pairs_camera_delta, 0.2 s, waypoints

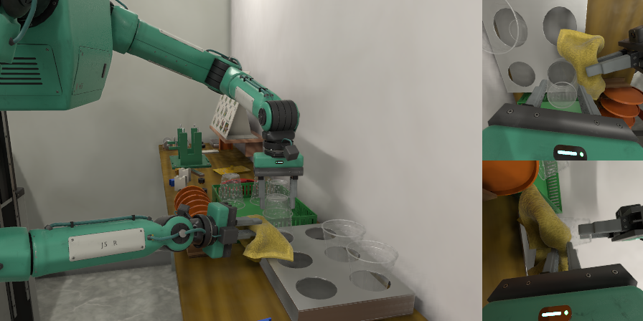R 32 153 887, 82 4 57, 14 -98 -13, 16. L 86 102 917, 1 97 23, -100 1 -3, 60. Base. Camera 452, 0 -97 -23

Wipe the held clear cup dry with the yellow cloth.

R: position x=-8 y=+9 z=-7 rotation rx=+0.3 ry=+0.1 rz=+0.2 grip=-7 | L: position x=-1 y=+1 z=-1 rotation rx=-0.1 ry=+22.6 rz=+5.6 grip=-3 | base forward=+0 left=+0 turn_left=+0.0
